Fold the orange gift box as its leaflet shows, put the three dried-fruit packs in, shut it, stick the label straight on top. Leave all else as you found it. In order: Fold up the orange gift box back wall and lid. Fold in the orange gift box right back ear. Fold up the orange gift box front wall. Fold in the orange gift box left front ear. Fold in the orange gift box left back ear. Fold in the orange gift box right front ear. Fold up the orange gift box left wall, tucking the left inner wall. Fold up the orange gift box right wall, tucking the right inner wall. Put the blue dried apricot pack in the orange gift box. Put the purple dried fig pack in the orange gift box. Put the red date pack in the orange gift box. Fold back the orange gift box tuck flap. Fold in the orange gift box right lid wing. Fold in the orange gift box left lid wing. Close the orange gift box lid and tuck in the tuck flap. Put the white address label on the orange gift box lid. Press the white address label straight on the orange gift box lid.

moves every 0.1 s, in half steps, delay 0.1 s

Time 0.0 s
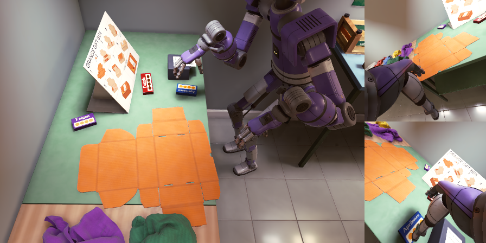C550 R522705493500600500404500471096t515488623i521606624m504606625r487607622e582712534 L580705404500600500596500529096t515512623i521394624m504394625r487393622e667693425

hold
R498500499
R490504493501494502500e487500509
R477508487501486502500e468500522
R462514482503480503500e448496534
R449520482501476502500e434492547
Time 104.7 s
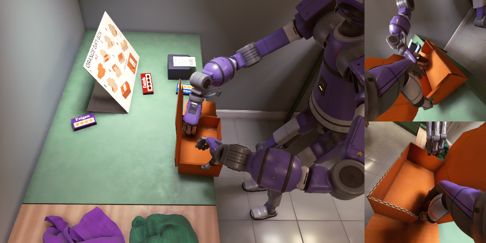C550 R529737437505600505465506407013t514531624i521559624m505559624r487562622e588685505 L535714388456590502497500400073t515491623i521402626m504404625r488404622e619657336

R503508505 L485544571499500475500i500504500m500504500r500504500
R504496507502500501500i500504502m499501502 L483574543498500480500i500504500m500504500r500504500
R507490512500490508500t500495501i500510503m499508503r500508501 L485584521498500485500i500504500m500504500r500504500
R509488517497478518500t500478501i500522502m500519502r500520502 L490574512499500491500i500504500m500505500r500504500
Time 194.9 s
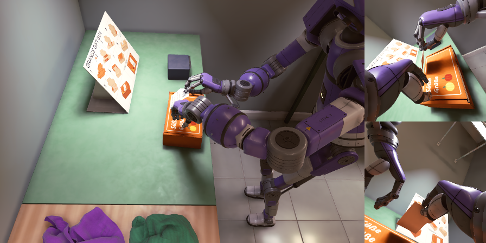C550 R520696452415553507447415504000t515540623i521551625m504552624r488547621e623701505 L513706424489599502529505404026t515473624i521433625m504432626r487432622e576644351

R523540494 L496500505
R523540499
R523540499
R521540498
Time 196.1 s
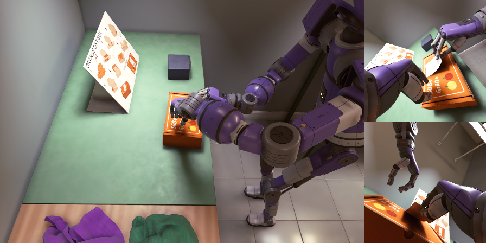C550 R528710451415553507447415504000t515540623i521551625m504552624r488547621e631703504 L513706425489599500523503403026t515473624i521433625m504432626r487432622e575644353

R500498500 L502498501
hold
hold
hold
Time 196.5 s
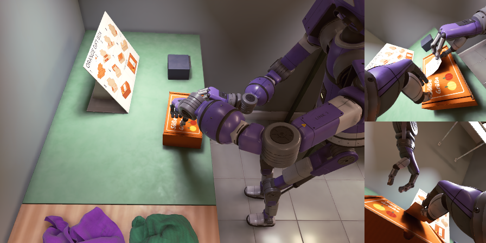C550 R528710451415553507447415504000t515540623i521551625m504552624r488547621e631703504 L513706425489599500523503403026t515473624i521433625m504432626r487432622e575644353

R500502500500502500500t502515494i499489495m500493495r500499499 L493510544
R500504500500504500500t504528486i498481491m501489493r500497498e495500496 L485520585498500499500
R502508501500504500500t505533482i497478489m501488492 L482526607
R502510501500504500500 L481524603498500501500e469508595
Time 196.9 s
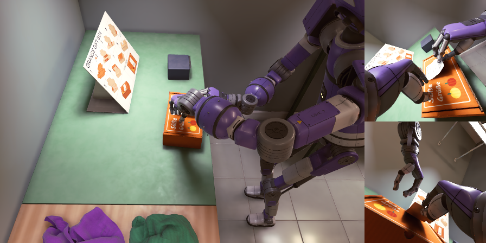C550 R528710450416553508447415505000t515541623i522550625m505552623r488546620e631703504 L511708433490599500523503403026t515473624i521433625m504432626r487433622e572645360

R507518498m499488493 L486524586
R509522499i497478488 L489522564498500501500
R507520498 L496528534
R502514499t503525488i498483492m501491495 L498528512
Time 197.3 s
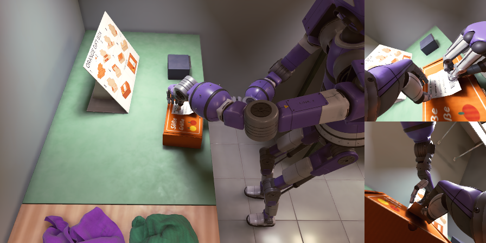C550 R529713451416553510447415506000t515542623i521550625m504551623r488545619e631704503 L508713451490599498523501403026t515473624i521433625m504432626r487433622e567648378

Rt501509497i499494498m500497498 L498530499
R500506500t500499500i500501500m500501500r500499499 L498528499
Rt500498500i501501500m500501500r500500499 L500520500
Rt500498500i500501500m500502500r500501499
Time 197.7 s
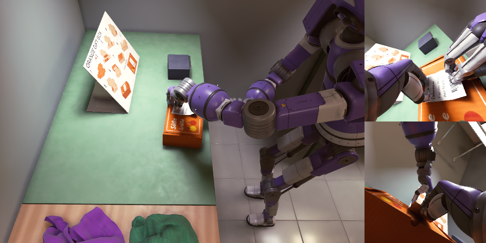C550 R530715450416553510448415506000t515541623i521552626m504552623r488546620e632704503 L508718454489599499523501403025t515473624i521435625m504432626r487433622e568651381

Rt500498500i500502500m500503500r500502500 Lt500500501i501497501
Rt499494500i500507499m500506500r500507501
Rt499491501i500510500m500506501r500513501
Rt499490501i500508500m500506502r500513502 Li501496501
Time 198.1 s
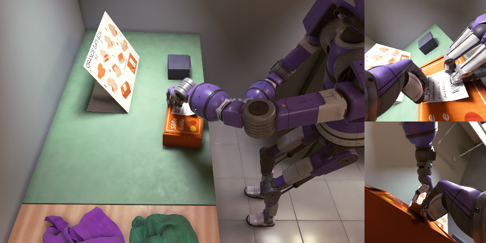C550 R530715450416553510447415506002t515538623i521554626m504556623r487549620e632704503 L508718454489599499523501403025t515473624i521435625m504432626r487433622e568651381

Rt499491501 L501518496t500501500
Rt499493501r500504501
Li500496501
Rt499498501
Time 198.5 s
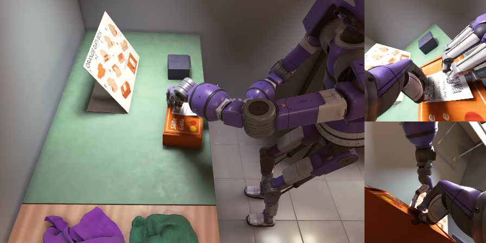C550 R530715450416553510447415506020t515527624i521562626m504561625r487562621e632704503 L508718454489599498523501403025t515473624i521434625m504432626r487433622e568651381

Rt499500500m500501500 Li500495502
Rt499501500 Lt500501501
Li500494502
Rt499502500 Lt500501501
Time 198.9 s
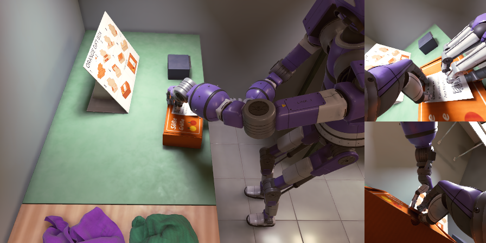C550 R530715450416553510447415506020t515527625i521562626m504562625r487562621e632704503 L508718454489599499523501403025t515473625i521435625m504432626r487433622e568651381

Rt499502500 Lt500502500i501493501
R496502501t499502500 Li501493501
Rt499502500 Li501492501
Rt499502500
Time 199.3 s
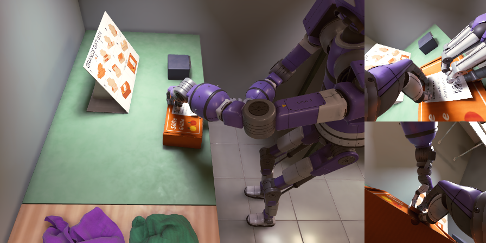C550 R530715450416553510447415506018t515529625i521562626m504562625r487562621e632704503 L508718453489599499523501403024t515473624i521434625m504432626r487433622e568651381

hold
hold
R504500501 Lt500503501i500492502
R510500501
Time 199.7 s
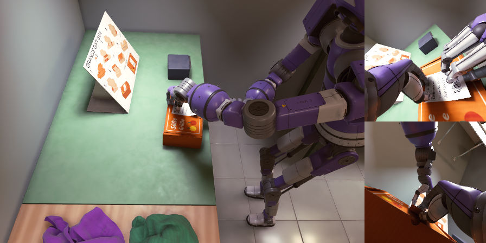C550 R530715450416553510447415506016t515531625i521562626m504562625r487562621e632704503 L508718453489599499523501403025t515473624i521434625m504432626r487433622e568651381

R515498500 Li500491502
R517498499
R515498498t498501499 Lt500503500
R511498497 Lt499503500i500490501
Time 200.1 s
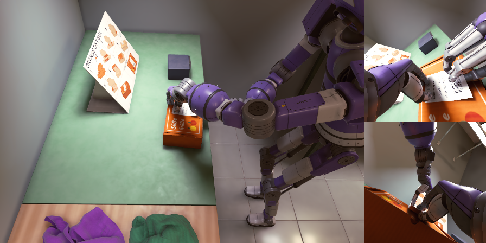C550 R531715451416553510448415506018t516529625i521562626m504562625r487562621e633704503 L508718454490599499523501403025t516474625i521434625m504432626r487433622e568651381

hold
Rt498502498
R502498499
R489502501t500501500 Li501491502
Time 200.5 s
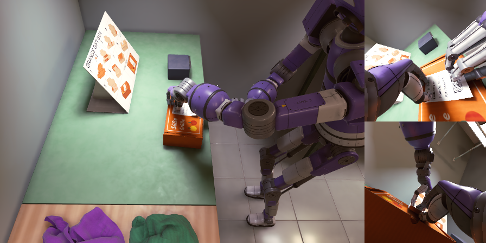C550 R533715450416553510448415506016t514531624i521562626m504562625r487562621e634704503 L508718453489599499523501403026t515473624i521433625m504432626r487433622e568651381

R474504503499500498500t501500501 Li501491502
R477504501499500491500 Lt499503501
R487502500498500485500
R493498502500500481500 Lt498503501
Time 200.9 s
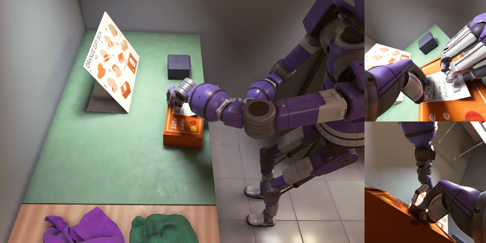C550 R530715451417555509445416506016t515531624i521562626m504562625r487562621e632704502 L508718453489599499523501403026t516473624i521433625m504432626r487433622e568651381

R495498503499500483500
R498500501499500496500 Lt498504501
R500502500501500511500
R502506501503500518500
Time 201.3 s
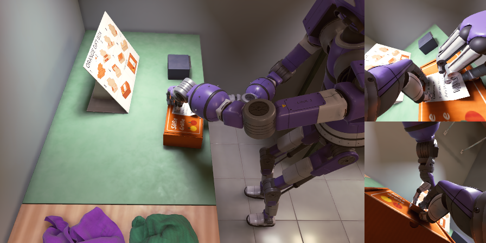C550 R529715451422563509438422507016t515531624i521562626m504562625r487562621e632704502 L508718453489599499523501403026t516473624i521432625m504432626r487433622e568651381

R502504499501500517500 Lt497504501
R502502501501500511500
R500502500
Lt497505500
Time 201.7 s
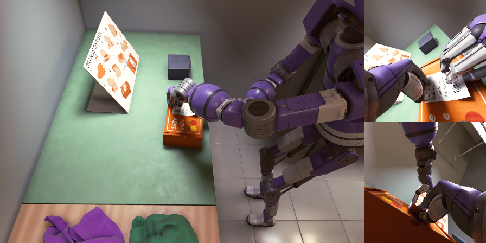C550 R530715451416553510447415506016t515531624i521562626m504562625r487562621e632704502 L508718453489599499523501403026t515473625i521432625m504432626r487433622e568651381

hold
Li500493502
R504500501
R511500499 Lt500502500
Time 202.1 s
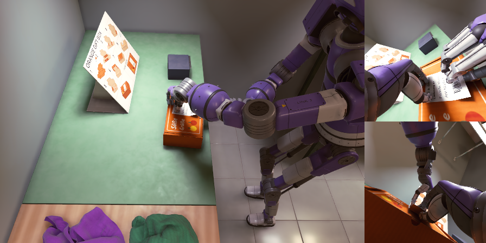C550 R530715451416553510447415506016t515531624i521562626m504562625r487562621e632704502 L508718454489599499523502403029t513476625i521432625m504432626r487433622e568651381

R513500500 Lt501499500
R511500499 Lt502497500
R506500500 Lt502496500
hold
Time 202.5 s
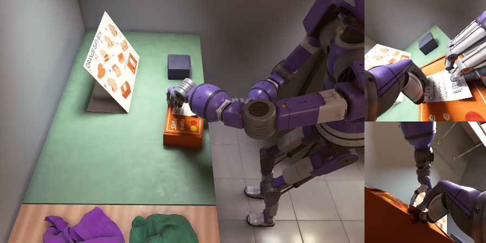C550 R533715450416553510447415506016t515531624i521562626m504562625r487562621e635705503 L508718454489599500523502403029t514476625i521432626m504432626r487433622e568651381

Lt501497500
Lt501498500i501493501
R500500500
R518494501 Lt501498499
R537488509 Lt501498499
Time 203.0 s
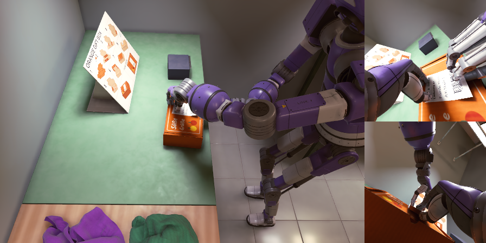C550 R533715450416553510447415506016t515531624i521562626m504562625r487562621e636705503 L508718453489599499523502403027t515474625i521432626m504432626r487433622e568651381

R540488535499494498500 Li500494500
R529488561498488493500e528476588 L501518496t500503500i500492500m500498500r500498500
R522486580499484491500 L501510498
R519488587497482491500 L501498498t500504501i500492501r500498500
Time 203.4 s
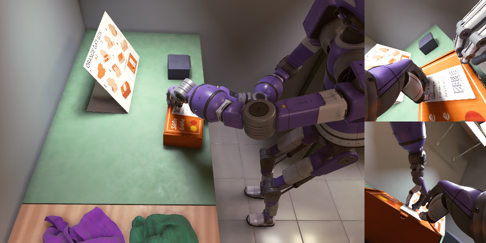C550 R541712457417555506445417504016t515531624i521562626m504562625r487562621e641703513 L508718453489599500523502403025t515472624i521431625m504432626r487432622e568651381

R520488592497482491500 L502490499t500504501
R520486592499484491500 L509482499
R521486590499484491500e520414600 L530484497500500500500i500505500e499478468
R520488586499484491500 L549492496i500507500e503478457
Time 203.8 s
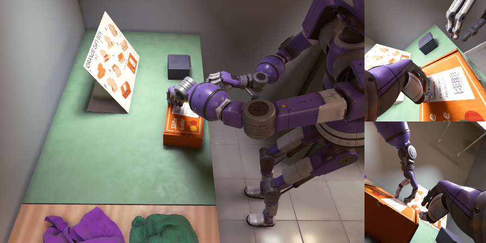C550 R545709475421561494439421498016t515531624i521562626m504562625r487562621e647690536 L509716453489599498523501403034t515476625i521423626m504431626r487430622e568650379

R513494552498490493500 L545506497t500499500e505490468
R504498520 L528512498e505500483
R499502502 L511518497e503508497
L502518499e501510502
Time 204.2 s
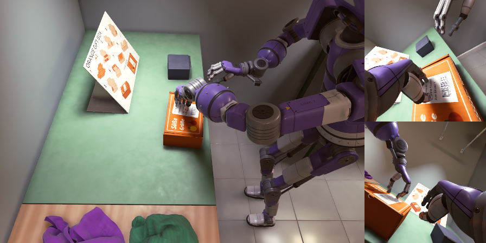C550 R549708486425564487436424494016t515531624i521562626m504562625r487562621e650677548 L517716452489599498523501403030t515476625i521430626m504431626r487430622e568647373

L499518502
L501518502
L502516499i500499500
Lt500501500i500497500m500499500r500499500
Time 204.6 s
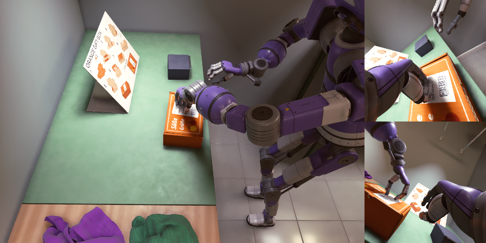C550 R549708487424564488436423494016t515531624i521562626m504562625r487562621e650677548 L517718453489599499523502403029t515476625i521432625m504431626r487430622e569648373

L501506498
L502496499t500502500i500496500
L507486498
L513480498
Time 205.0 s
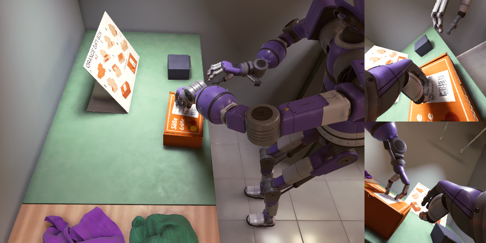C550 R549708487425564488436424494016t515531624i521562626m504562625r487562621e650677548 L517718452490599498523501403031t515476624i521430625m504430626r487429622e568648373

L535486496i500501500
L554496495
L547510498e505490476
L525518499
